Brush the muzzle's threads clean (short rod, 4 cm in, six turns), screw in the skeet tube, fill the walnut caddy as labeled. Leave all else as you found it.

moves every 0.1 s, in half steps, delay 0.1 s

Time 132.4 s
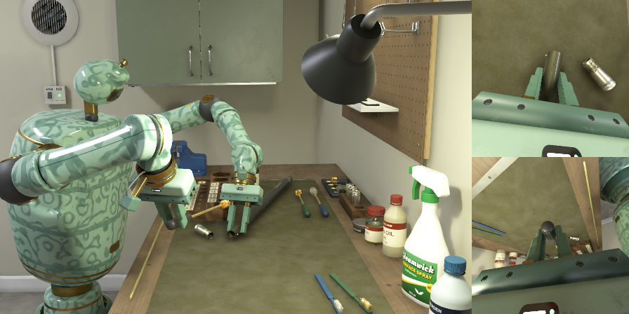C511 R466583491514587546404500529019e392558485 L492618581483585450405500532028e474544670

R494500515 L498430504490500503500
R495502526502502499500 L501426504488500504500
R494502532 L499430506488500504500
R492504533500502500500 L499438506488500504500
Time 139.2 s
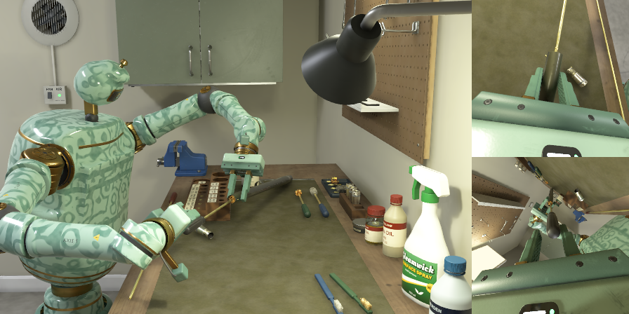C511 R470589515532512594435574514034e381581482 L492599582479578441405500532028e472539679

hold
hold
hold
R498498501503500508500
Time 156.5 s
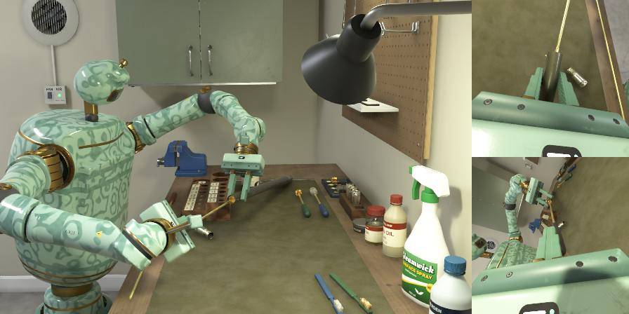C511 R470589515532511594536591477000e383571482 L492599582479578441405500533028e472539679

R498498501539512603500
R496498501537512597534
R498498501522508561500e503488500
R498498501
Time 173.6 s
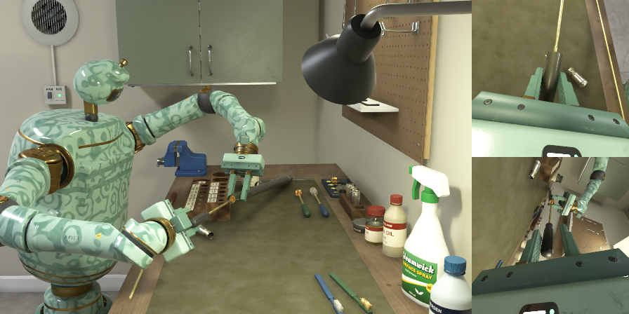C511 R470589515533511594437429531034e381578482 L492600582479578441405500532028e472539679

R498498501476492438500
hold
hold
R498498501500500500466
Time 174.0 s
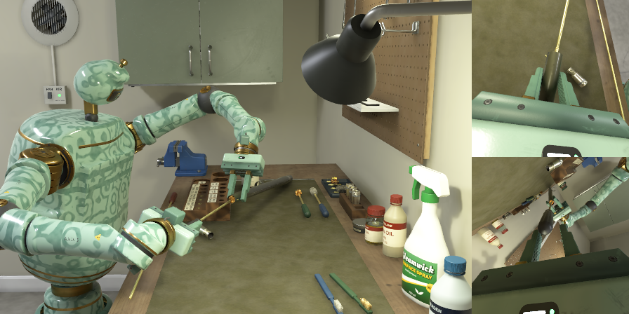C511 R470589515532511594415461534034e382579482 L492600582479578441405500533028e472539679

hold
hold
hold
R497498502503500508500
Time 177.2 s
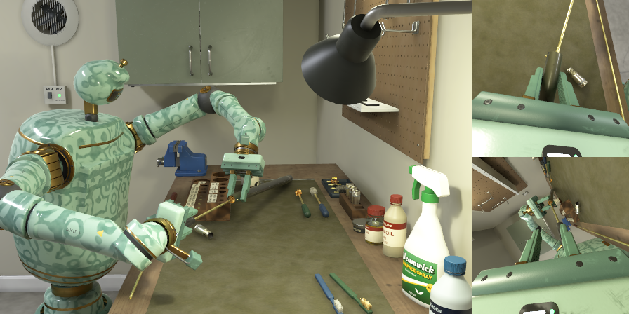C511 R470589515532511594470595499034e383569482 L492600582479578441405500533028e472539679

hold
hold
R497498500483496458500
R496498501468490414500
R497498502461488397500
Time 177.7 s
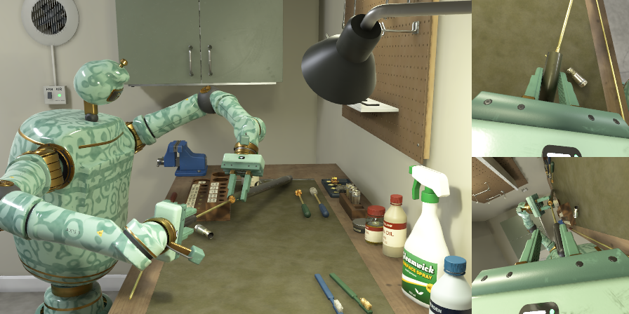C511 R470589515532511594511598484034e383570482 L492599582479578441405500533028e472539679

R498498501461488397500
R497498500461486397500
R497498500460486395500e500502500
R498498501460488395500
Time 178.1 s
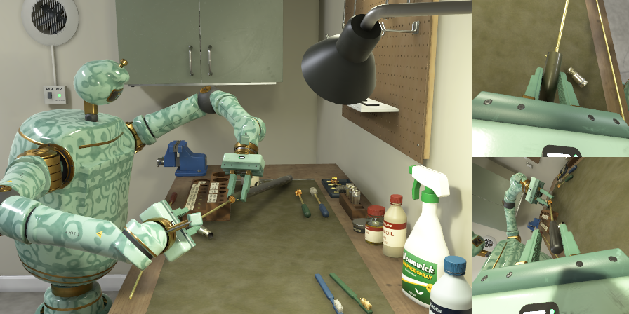C511 R470589515532512594571563468034e382572482 L492599582479578441405500533028e472539679

R498498501461488394500
R497500500461486397500
R497498500461486397500
R498498501461488397500
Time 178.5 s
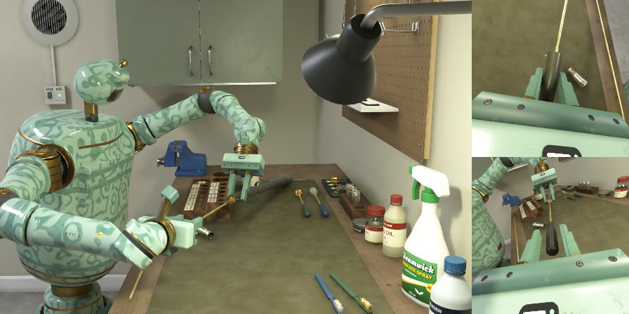C511 R470589515532512594594485470034e382574482 L492599582479578441405500533028e472539679

R498498501463488396500
R496498501462488399500e502502499
R497498500461488397500
R498496501460486395500
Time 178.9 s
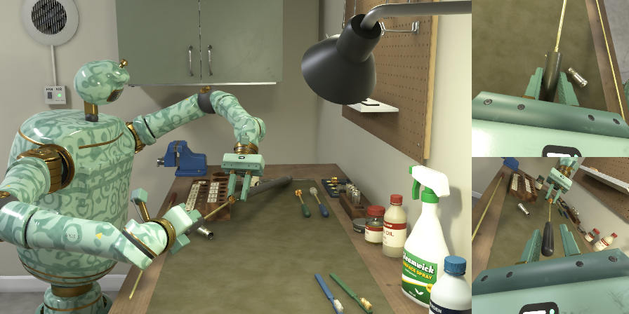C511 R470589515532512594547412495034e382575482 L492599582479578441405500533028e472539679

R498498501461486397500
R498498501462488399500
R497498500461488394500
R496498501463486396500
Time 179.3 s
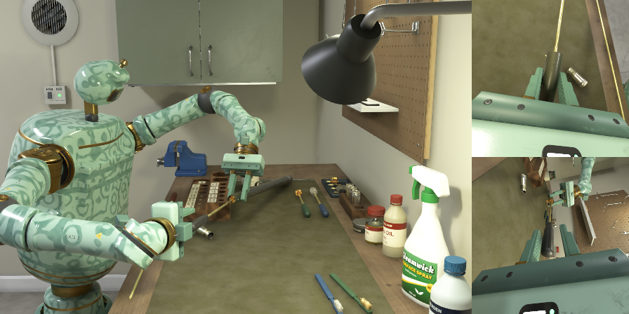C511 R470589515533512594480404519034e382577482 L492599582479578441405500533028e472539679

R497498502464488405500e500502500
R498498501478492439500
R498498501491498477500
hold
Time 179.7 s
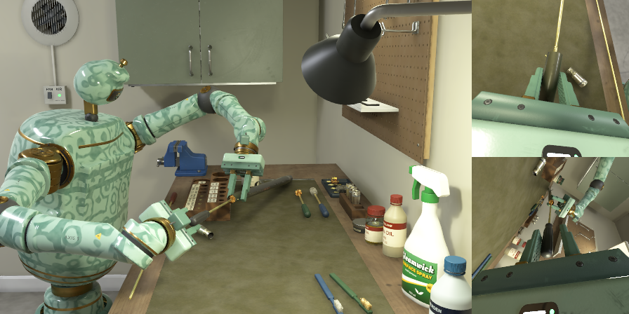C511 R470589515532512594438427530034e382578482 L492599582479578441405500533028e472539679

R498498501500500500466
hold
hold
hold
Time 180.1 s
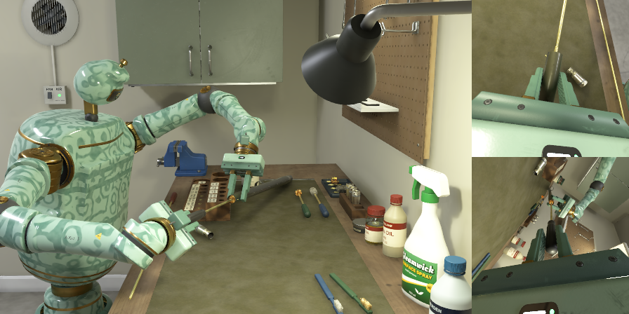C511 R470589515532511594438427530020e382578482 L492599582479578441405500533028e472539679

R498498501503502508500
R498498501515506544500
R497498500528512581500
R498498501537514600500
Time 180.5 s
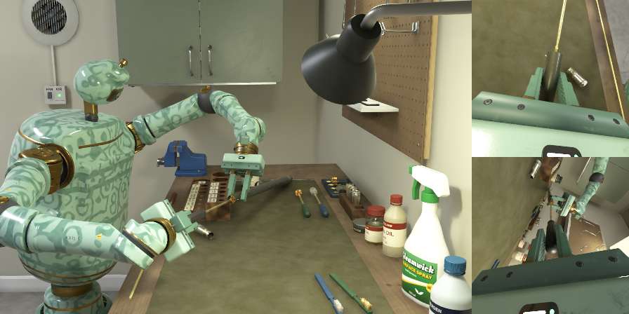C511 R470589515532511594466409522020e382577482 L492599582479578441405500533028e472539679

R498500501538514601500
R500498500536514603500
R500498500537514604500e502486499
R498500501537514604500
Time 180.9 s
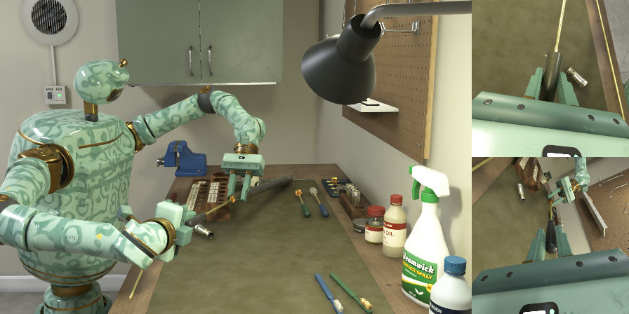C511 R470589515532511594542409496020e382576482 L492599582479578441405500533028e472539679

R497498500537514604500
R498498501537514604500
R498498501536514603500
R498498501537514604500
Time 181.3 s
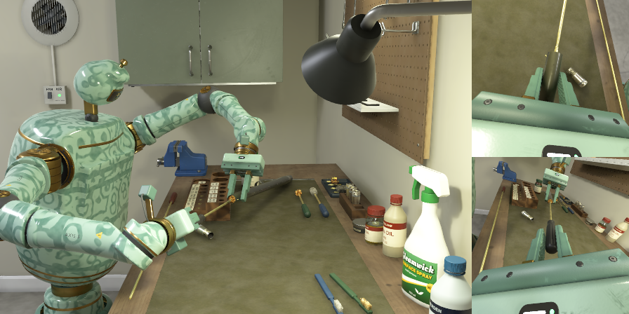C511 R470589515532512594593479471020e382574482 L492599582479578441405500533028e472539679

R498498501539514603500e500484500
R498498501539514603500
R498498501539514603500
R498500501539514603500
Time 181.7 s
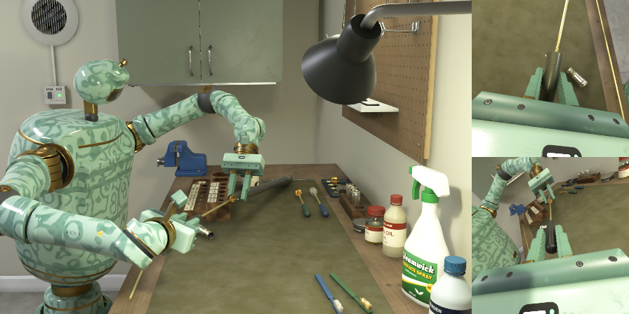C511 R470589516532511594580550467020e383572482 L492599582479578440405500533028e472539679

R500498500539514603500
R500498500537516604500
R500496500537516604500
R498498501537516604500
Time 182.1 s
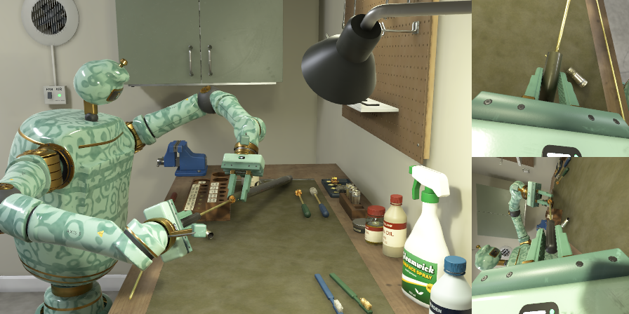C511 R470589515531511594516597483020e383571482 L492599582479578441405500533028e472539679

R498500501535514594515e502488499
R498500501521510559500
R500498500507504522500
R498496501
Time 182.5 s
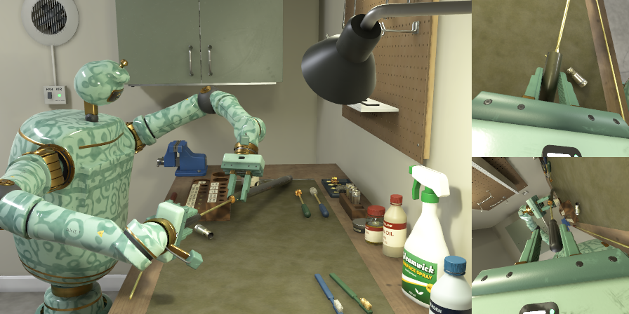C511 R470589515532512594470595499035e383569482 L492599582479578441405500533028e472539679

hold
hold
hold
R497498500485496456500
R497498500468490414500
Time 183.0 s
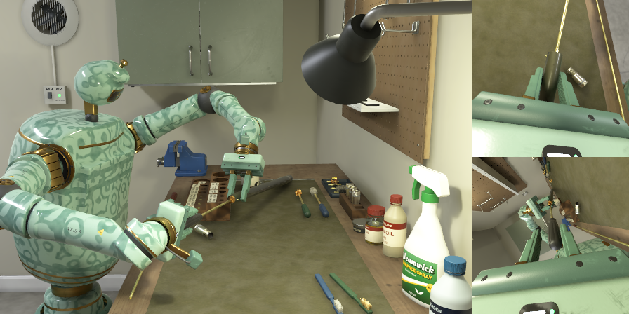C511 R470589515532512594473596497035e383569482 L492599582479578441405500533028e472539679

R497500502461488397500
R498498501460486395500
R497498500460486395500
R497498500461488397500
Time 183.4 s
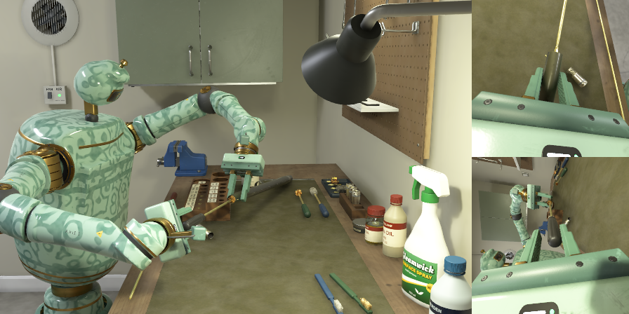C511 R470589515532512594548583473035e382572482 L492599582479578441405500533028e472539679

R498498501463488396500e496500501
R498498501461486397500
R498498501461486397500
R497498500461488397500
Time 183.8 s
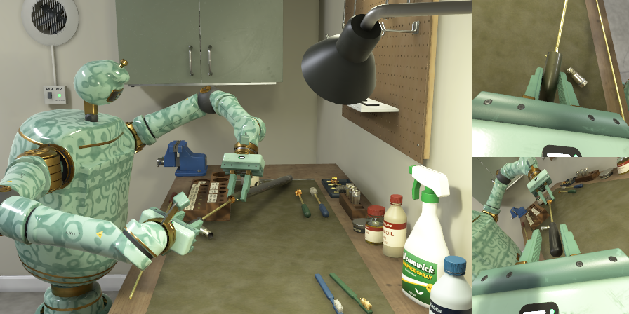C511 R470589516532512594593516466035e382573482 L492599582479578441405500533028e472539679

R497498500461488397500
R496498501461488397500
R497498502461486397500
R498498501461486397500
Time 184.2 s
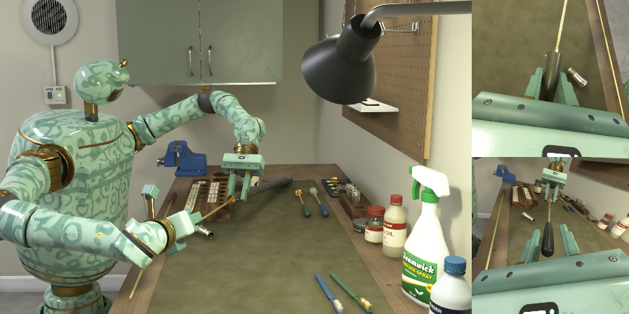C511 R470589515532512594576438481035e382575482 L492599582479578441405500533028e472539679

R498498501463488396500
R498498501461488394500e497502500
R497498500461486397500
R497498500464488405500
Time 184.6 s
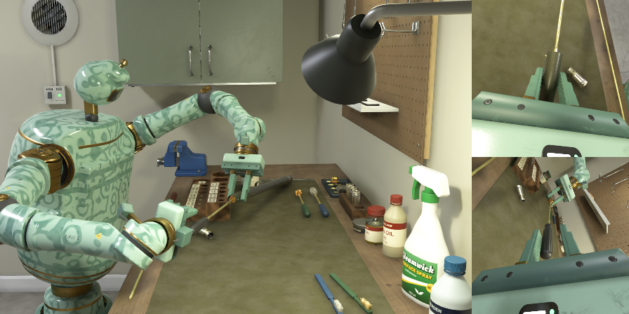C511 R470589516532512594510401509035e382576482 L492600582479578441405500533028e472539679

R498500501478492439500
hold
hold
R497498500500500500466
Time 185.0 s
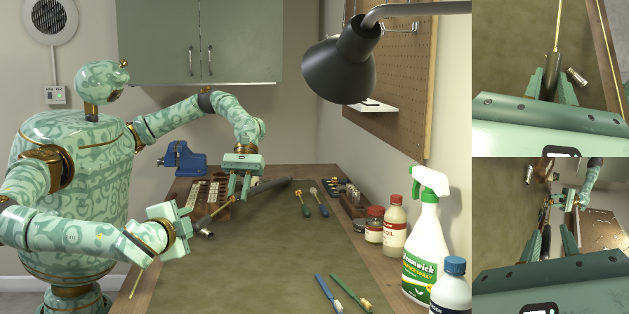C511 R470589515532512594473406521035e382577482 L492599582479578441405500533028e472539679

hold
R497498502
hold
R498498501503502508500
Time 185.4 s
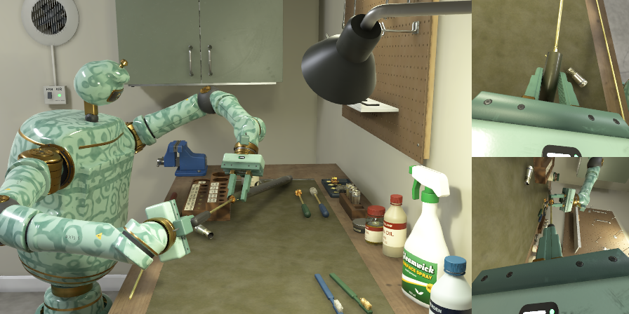C511 R470589516532512594473406521000e382577482 L492599582479578441405500533028e472539679

R498498501517506542500
R498498501530510580500
R498498501537512600500
R498496501539514603500
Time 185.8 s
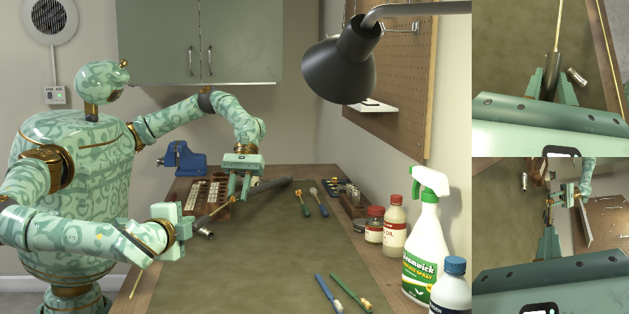C511 R470589516532512594523403504000e382577482 L492599582479578441405500533028e472539679

R497498500540514605500e502486499
R496498501538512601500
R498498501537512604500
R498498501539514603500
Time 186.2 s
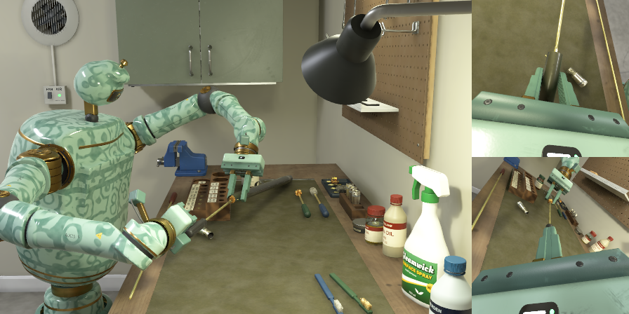C511 R470589516532512594579442480000e382574482 L492599582479578441405500533028e472539679

R498498501539514603500
R496498501539512603500
R498498501539512603500
R498498501539512603500e503486500
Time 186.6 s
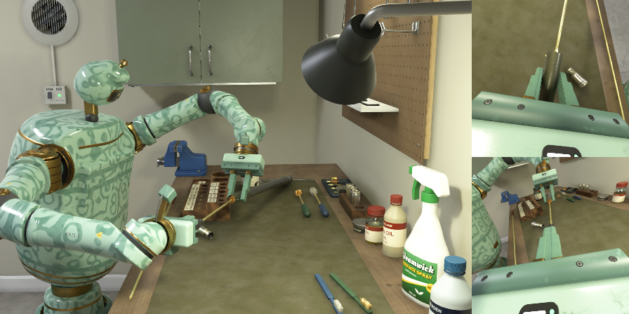C511 R470589516532511594589531466000e382573482 L492599582479578441405500533028e472539679

R498498501539512603500
R498498501537512604500
R497498502539512603500
R496498501539514603500
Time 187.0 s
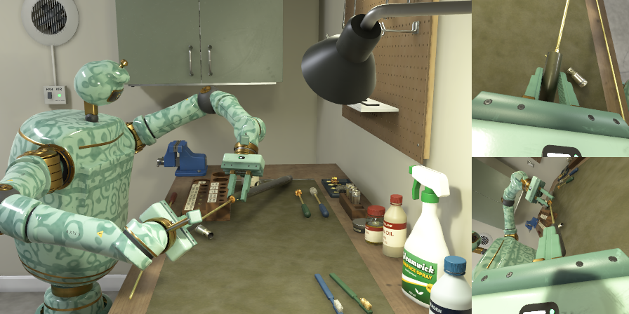C511 R470589516532512594545586474000e383571482 L492599582479578441405500533028e472539679

R497498500537512604500
R498498501536512595534e506484501
R498498501522508561500
R497498502
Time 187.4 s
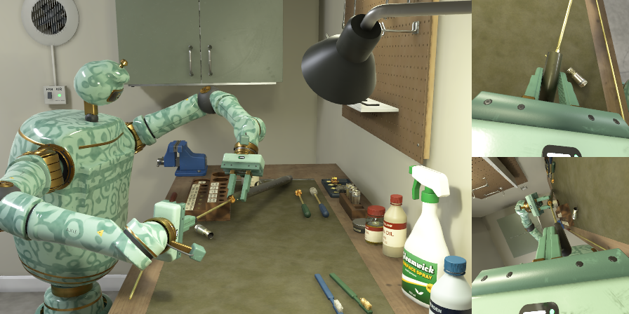C511 R470589515532512594474596497024e383569482 L492599582479578441405500533028e472539679

R498500501501500502500
R498498501
hold
hold
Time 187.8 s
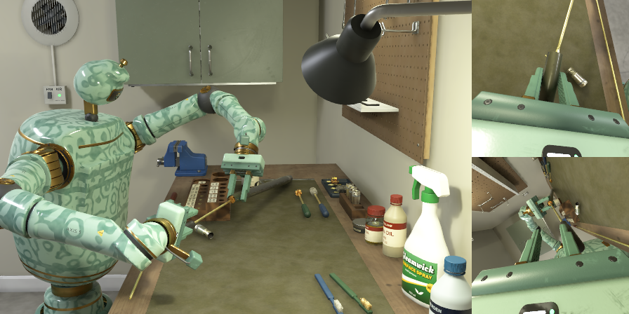C511 R470589516532512594470595499034e383569482 L492600582479578441405500533028e472539679

hold
hold
R498498501483494458500
R498498501468490414500
